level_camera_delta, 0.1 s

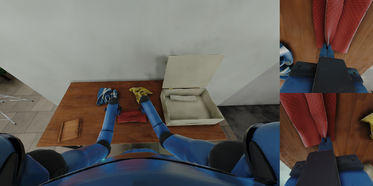R 37 843 393, 0 100 0, -4 0 100, 5. L -203 843 375, 0 100 0, 4 0 -100, 4. Base. Camera 873, 0 80 60, 100 0 0

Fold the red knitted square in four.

R500501501500500500511 L500501501500500500512 B500500500
